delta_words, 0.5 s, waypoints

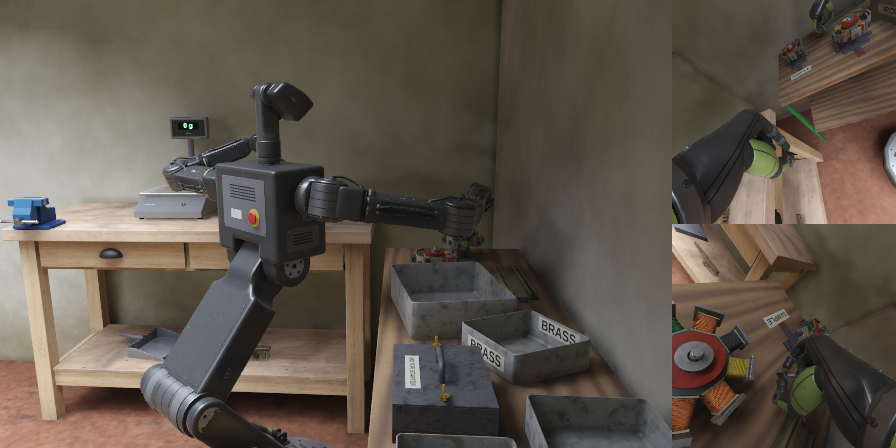R 390 482 1816, 9 99 6, -24 -4 97, 6, tips 18 32 106, 18 61 108, 6 45 62, -10 41 57, -22 42 52. L -157 340 2031, 1 100 0, -98 1 -21, 0, tips 15 -36 124, 16 -58 125, 6 -43 75, -10 -40 66, -21 -39 59. Base. Camera 562, 0 21 98, 100 2 0

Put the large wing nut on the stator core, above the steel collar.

R left 26 up 31 near 19 tipnear 1 ccw 21 close 6t500504498i501493497m500500500r500501499l500500500 L right 0t500500500i500499501m499500500r500500501l500500500 B500500500
